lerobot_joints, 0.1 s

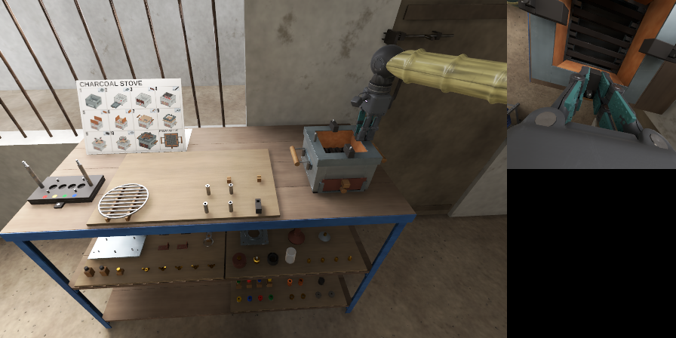R joints 121 59 57 88 -74 -86 -61, 786 -492 184, 0 0 -100, 100 -9 0, 18. Torso joints 578. Base. Head -9 39. Camera 135 -14 617, 76 -12 -64, -15 -99 0
{"j1.pos": 121.5, "j2.pos": 58.7, "j3.pos": 57.0, "j4.pos": 87.6, "j5.pos": -74.2, "j6.pos": -85.5, "j7.pos": -61.0, "grip.pos": 16, "t1.pos": 578.5, "forward.pos": 0.0, "left.pos": 0.0, "turn_left.pos": 0.0, "pan.pos": -8.7, "tilt.pos": 39.5}

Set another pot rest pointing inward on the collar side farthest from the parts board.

{"j1.pos": 121.5, "j2.pos": 58.8, "j3.pos": 56.9, "j4.pos": 87.6, "j5.pos": -74.2, "j6.pos": -85.5, "j7.pos": -61.1, "grip.pos": 26, "t1.pos": 578.5, "forward.pos": 0.0, "left.pos": 0.0, "turn_left.pos": 0.0, "pan.pos": -8.5, "tilt.pos": 39.5}
